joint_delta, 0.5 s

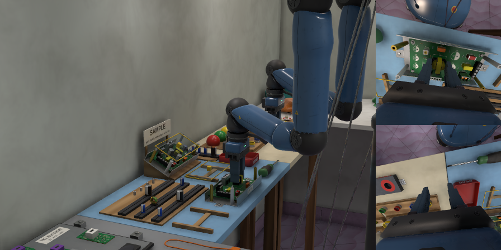R joints 17 -6 120 0 -114 -23, 370 -305 119, 0 0 -100, -9 100 0, 45. L joints -28 -9 109 0 -100 33, 341 75 45, 0 0 -100, -9 100 0, 33. Torso joints 750. Base. Camera -392 1637 650, 49 -84 -24, -86 -50 -1

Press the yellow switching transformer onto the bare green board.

R500501499500500500500 L502499482500519498467 B500500500
